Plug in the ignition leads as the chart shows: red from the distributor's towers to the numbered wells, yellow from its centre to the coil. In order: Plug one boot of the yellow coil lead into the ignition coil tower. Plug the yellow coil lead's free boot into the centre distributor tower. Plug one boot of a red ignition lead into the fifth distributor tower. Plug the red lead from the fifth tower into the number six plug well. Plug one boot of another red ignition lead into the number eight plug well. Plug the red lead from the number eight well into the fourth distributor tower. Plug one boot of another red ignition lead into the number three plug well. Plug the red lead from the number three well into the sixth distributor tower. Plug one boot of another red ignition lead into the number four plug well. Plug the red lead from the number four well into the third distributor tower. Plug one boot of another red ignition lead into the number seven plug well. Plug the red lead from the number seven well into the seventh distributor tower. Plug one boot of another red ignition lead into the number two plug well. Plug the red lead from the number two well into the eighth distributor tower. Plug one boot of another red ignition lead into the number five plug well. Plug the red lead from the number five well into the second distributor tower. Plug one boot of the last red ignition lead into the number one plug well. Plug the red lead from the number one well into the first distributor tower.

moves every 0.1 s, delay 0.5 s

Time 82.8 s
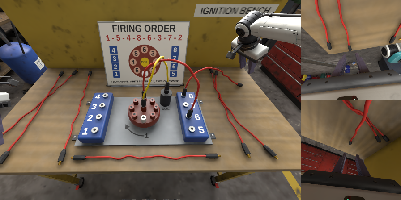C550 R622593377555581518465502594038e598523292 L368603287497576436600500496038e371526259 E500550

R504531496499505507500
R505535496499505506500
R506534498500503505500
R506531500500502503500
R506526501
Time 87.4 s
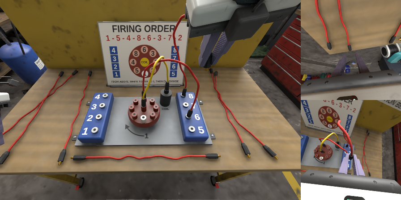C550 R530544317517587546598483495016e593484274 L368603287497576436600500496038e371526259 E500550

R443515501505508506500
R455520505504507505500
R472527512503504504500
R486535517502502503500
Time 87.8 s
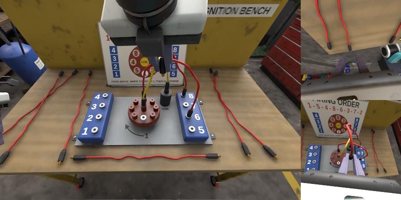C550 R502548315519585550597491478016e563480279 L368603287497576436600500496038e371526259 E500550

R499542521e493518512
R505545523e498518513
R508545522
R508544521
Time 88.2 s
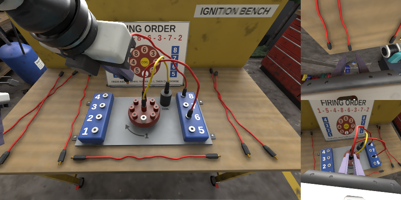C550 R483557317520583552594498467016e543484281 L368603287497576436600500496038e371526259 E500550

R506539518
R504531513
R502520507
R501512503
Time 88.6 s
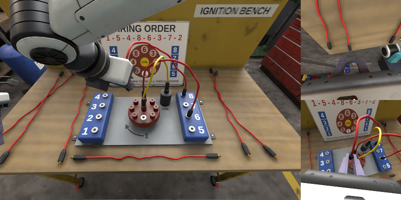C550 R484576327519583553594500466016e541493287 L368603287497576436600500496038e371526259 E500550

R501505501
hold
hold
hold
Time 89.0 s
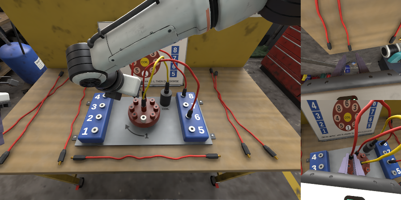C550 R486589332519583553594500466016e540500291 L368603287497576436600500496038e371526259 E500550

R500501501
R500502501501500499500e495499498
R500502501e495499498
R499502501e497500499
R500504501
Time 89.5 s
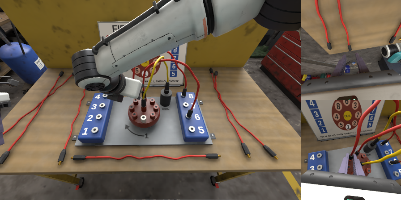C550 R486591333519583553594500467016e540501291 L368603287497576436600500496038e371526259 E500550

R500505500
R500505499
R500506499e501507504
R500506500e503509505
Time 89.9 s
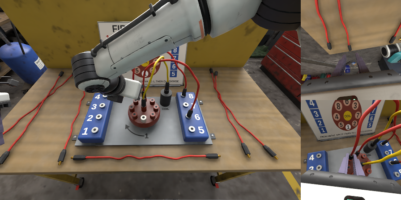C550 R486592334519582554594500466016e539501291 L368603287497576436600500496038e371526259 E500550

R500507500e503510505
R500508499e502510505
R500509499
R500510499
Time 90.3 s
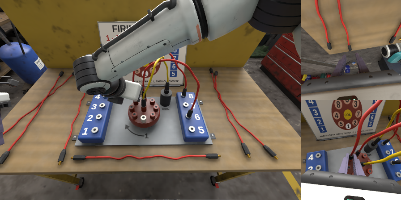C550 R486594333520582554594499467016e539503292 L368603287497576436600500496038e371526260 E500550

R500512499
R499514499
R499513498
R499515498498500501500
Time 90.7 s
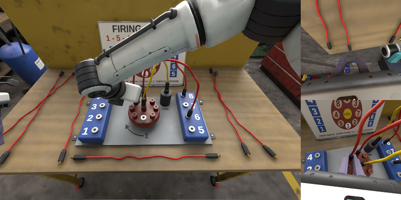C550 R486595334520581555594500466016e539506294 L367603287497577436600500496038e371526260 E500550

R500501501500500500500
R500501501498500500500
hold
hold
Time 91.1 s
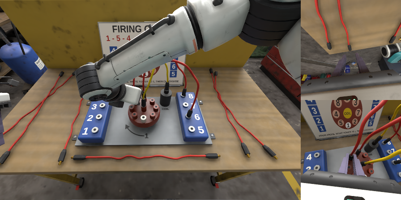C550 R486597334520581555594500466016e538507294 L367603287497577436600500496038e371527260 E500550

hold
hold
R500500500
hold
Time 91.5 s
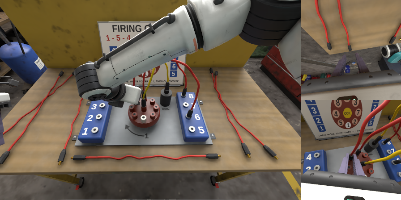C550 R486596333520581554594500466016e539507294 L368603287497576436600500496038e371526260 E500550

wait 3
R500500500500500500511 L500505498
L500510496
R499498498 L499517494
R498494495499500501500 L499523492500499500500
R496485489 L499526490e497513496
R495477485 L498526490
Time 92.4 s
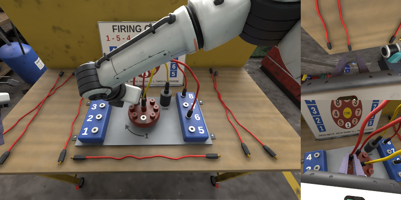C550 R486596333520581554594500466016e539507294 L368603287497576436600500496038e371526259 E500550

R493468482 L498520492501500500500
R493459479 L499512495501499500462
R494450480e502474486 L500506498
R494447483e502474484
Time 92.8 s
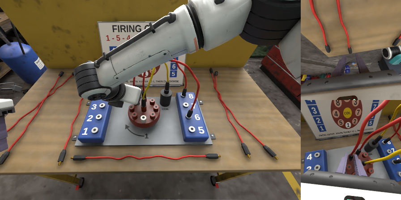C550 R485595332519582554594500466027e539506293 L367610284498576435600500497038e371529259 E500550

R496454488e502479487
R498465493
R499481497
R499494499
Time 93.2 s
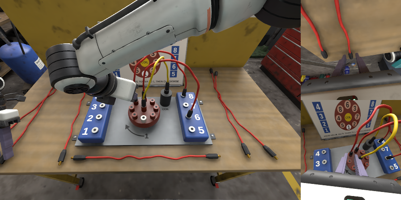C550 R482579324519582554594501466027e540496288 L367619281498576436600500498038e370533257 E500550

hold
hold
R502488498500500499500 L500495500
R505475495499499499500 L501490500501501499500
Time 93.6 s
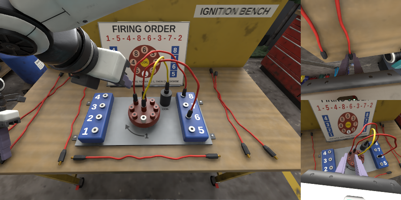C550 R481562319519582554594501466027e541490285 L367620281499577436600500498017e370533257 E500550

R514468492496499500500 L506484500504503497500
R526467491492498501500 L512480499507505495500
R540476490488497502500e547493501 L521479499512508492500
R551487489485497502500e558500503 L528481499516512488500
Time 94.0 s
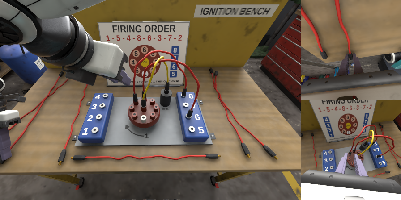C550 R481560319519582554594500466027e541489284 L367620281498577436600500498017e370533257 E500550

R559495489483497502500e564509505 L533483499519514485500
R563500489482496502500e567516503 L536485499521515484500
R566502489481496502500e566521498 L536486498522516483500
R566502488481496502500e562518488 L536486497522516483500
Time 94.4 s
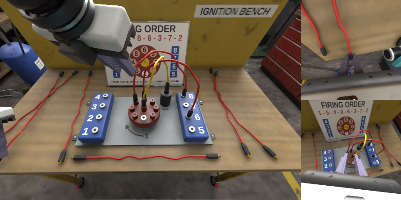C550 R489546315517586547595498469027e556484283 L370612280499582443600495492017e366531246 E500550

R566502488480496502500e556515481 L536486498521515483500
R566503488480497502503e549513477 L536487502521515484500
R564507489481497502500e542511475 L537488512520515485500
R561512490482496502508e536513477 L538488523519514486500
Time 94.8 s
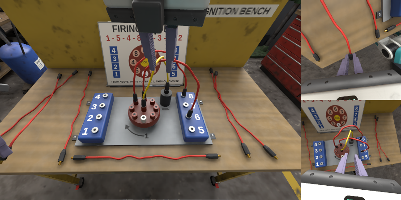C550 R515544310511596525597495475027e585490283 L385605280508595469592481466017e363537225 E500550

R557519491483496502500e530516481 L540489536518513486500
R554527491484497501500e526517483 L541489546517512487500
R551533492486497501500e522520486 L542489551517511488500
R548537492487497501500e518518488 L542490553517510488500
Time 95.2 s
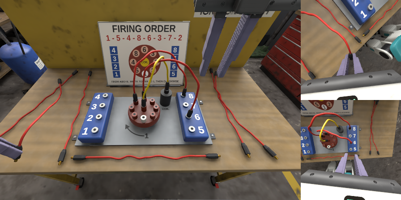C550 R543545305506600498598494483027e607496273 L401599280528596497575476439017e365546210 E500550

R547540492487497501500e515519490 L541491554517510488500
R546540493487497501503e513522494 L540492553516510489500
R546540493487497501500e510523497 L538497547514509490500e503481542
R546540493488497501500e507519499 L534502539512507492500
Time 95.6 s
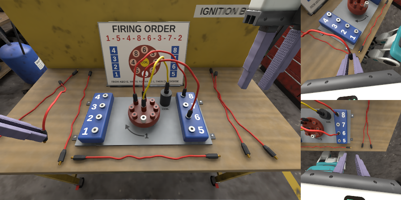C550 R567554301502596474599495490035e619504265 L419594297547587513557481420017e363542219 E500550

R544541492488497501500 L527508527508504494500
R540540492489497501500 L520510518505502497500
R533539493491498501500 L514510509
R525537494494498500500 L508507504
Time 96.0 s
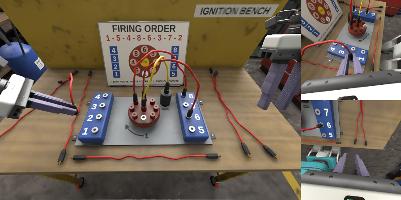C550 R585569298501590457600496495035e624511263 L435590316562575522542492410017e363533233 E500550

R516531495497498500500 L503504501
R508525497499499500500
R503516498
R501509499
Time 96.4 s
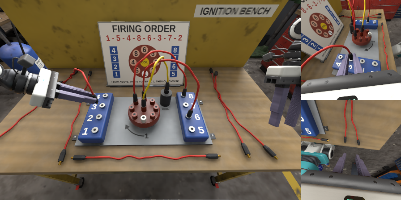C550 R606589293500580439600499499038e626522264 L448593330571566526534500406017e366530248 E500550

R500504499
hold
hold
hold
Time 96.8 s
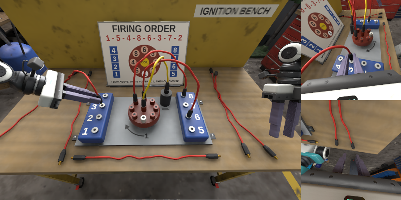C550 R612602291501576435600500501038e626526265 L449595330570566526534500406017e367530249 E500550

hold
hold
hold
hold
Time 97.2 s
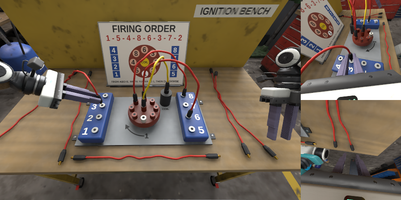C550 R612603291501577436600500501038e626527265 L449595330570566526534500406017e367530249 E500550

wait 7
L500501500
L500503501500500499500
L499505501
L499505501
L500505501
L500506500
L500506500
L499505500
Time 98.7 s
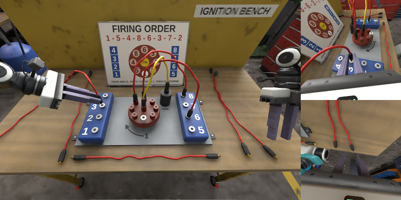C550 R612603291501577436600500501038e626527265 L449596330571566526534500406017e367530250 E500550

L499506500
L499508500
L499509499
L499509499
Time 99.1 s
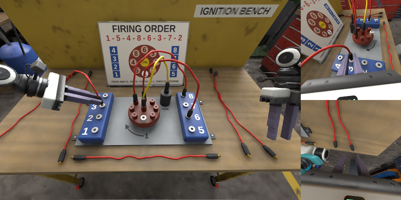C550 R612603291501577436600500501038e626527265 L449598330571565526534500406017e367531250 E500550

L499511499500500501500
L499513499
L498514499
L498513499
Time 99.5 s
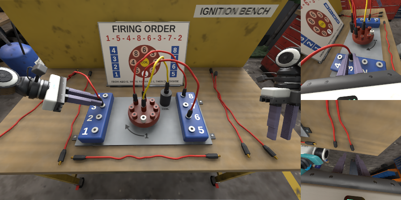C550 R612603291501577436600500501038e626527265 L449600331572565526534500406017e367531251 E500550

L498515499
L498518499
L499501501499500501500
hold
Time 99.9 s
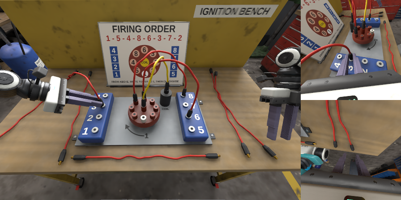C550 R612603291501577436600500501038e626527265 L449601331572564527534501406017e367532251 E500550

hold
hold
hold
hold
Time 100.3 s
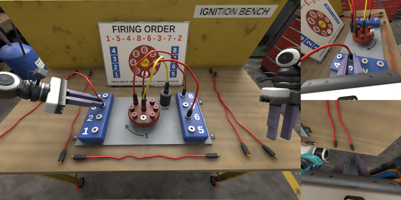C550 R612603291501577436600500501038e626527266 L449601331573563527534501406017e367533251 E500550

hold
L499502500500499502510
hold
hold
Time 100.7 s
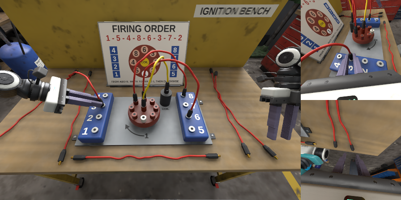C550 R612603291501577436600500501038e626527265 L449601331573564526534500406017e367533250 E500550

L499502500499500501500
hold
hold
L499498499
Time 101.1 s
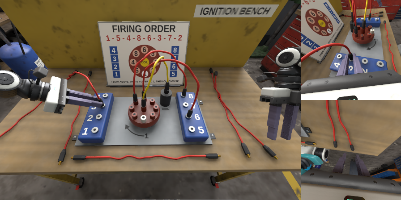C550 R612603291501577436600500501038e626527265 L449601331572564527535500406017e367532250 E500550

L495494497
L487488495
L478481492
L470475491500501501500
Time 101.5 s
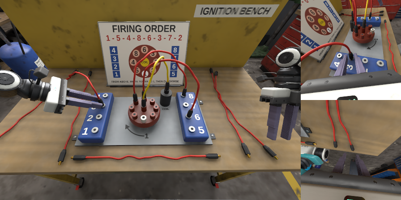C550 R612603291501577436600500501038e626527265 L449602330571565526535500406027e367532250 E500550

L462473494500502504500
L455475502500504508500
L449480512500507514500
L444484520500509518500e506484522
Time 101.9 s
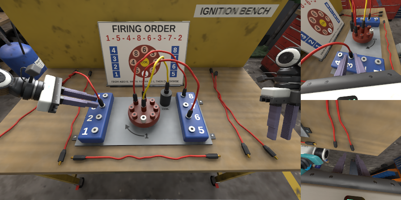C550 R612603291501577436600500501038e626527265 L443596328571565527535500406027e365532244 E500550

L441487526501511522500e510478533
L442490529501512524504e514478538
L448495532500512526500e519478542
L457499534501512527509e523478544
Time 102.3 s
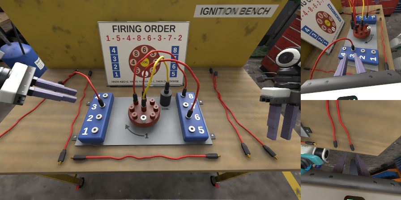C550 R612603291501577436600500501038e626527265 L427587328566571524531503405027e364532239 E500550

L467504537501513528500
L474509539502513529503
L479512540502514530500
L481513540502514531500
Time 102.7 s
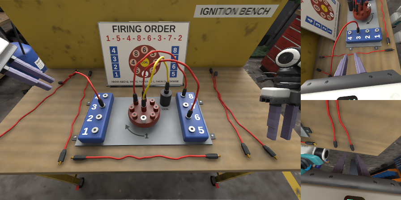C550 R612603291501577436600500501038e626527265 L399582341540591515510512401027e370523256 E500550

L482513541502514531500
L483514539502513529500
L485517535502512525500
L487522529501510521500
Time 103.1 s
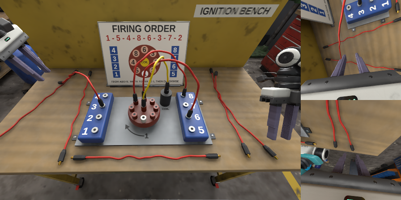C550 R612603291501577436600500501038e626527265 L387584357503599513484513402038e382516273 E500550

L490526520501507514500
L494525512501504508500
L497520506501502504500
L499513503
